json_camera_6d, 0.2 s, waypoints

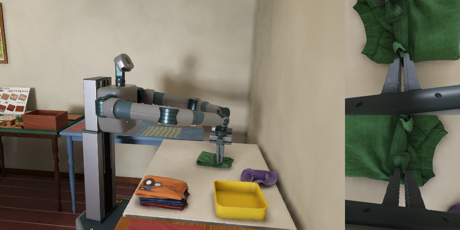R 286 272 1751, 2 94 35, 96 8 -26, 10. L 310 243 1874, -5 99 9, -96 -8 26, 6. Base. Camera 1472, 2 -97 -22
{"right": {"position": [0.286, 0.272, 1.751], "rotation": [0.268, -0.343, 0.900, 0.963, 0.080, -0.256], "gripper": 0.010}, "left": {"position": [0.310, 0.243, 1.874], "rotation": [-0.266, 0.071, -0.961, -0.962, -0.076, 0.261], "gripper": 0.006}, "base": [0.000, 0.000, 0.000]}

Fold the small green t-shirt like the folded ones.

{"right": {"position": [0.293, 0.273, 1.750], "rotation": [0.268, -0.343, 0.901, 0.963, 0.079, -0.256], "gripper": 0.019}, "left": {"position": [0.318, 0.245, 1.872], "rotation": [-0.266, 0.071, -0.961, -0.962, -0.075, 0.261], "gripper": 0.017}, "base": [0.000, 0.000, 0.000]}
